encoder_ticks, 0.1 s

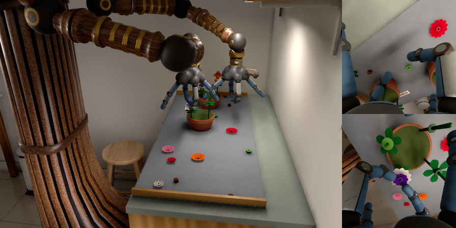R joints 14 77 -100 108 -106 85 -19, 517 103 986, 0 0 -100, 42 -91 0, 27, tips 0 -23 163, 131 0 169, 0 24 163, -131 0 169. L joints 43 86 -108 91 -95 72 -30, 723 250 958, 0 0 -100, 18 -98 0, 57, tips 0 38 169, 144 0 159, 0 -38 169, -145 0 157. Torso joints 447. Base. Camera 631 -1174 1511, -15 90 -41, 99 15 -3
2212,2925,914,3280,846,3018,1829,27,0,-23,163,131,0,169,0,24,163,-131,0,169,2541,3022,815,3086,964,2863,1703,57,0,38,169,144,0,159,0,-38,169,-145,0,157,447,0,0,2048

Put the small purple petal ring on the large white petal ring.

2213,2925,914,3280,845,3018,1829,12,0,-20,161,131,0,169,0,19,161,-131,0,169,2541,3022,815,3086,964,2863,1703,57,0,38,168,146,0,157,0,-39,170,-146,0,157,447,0,0,2048
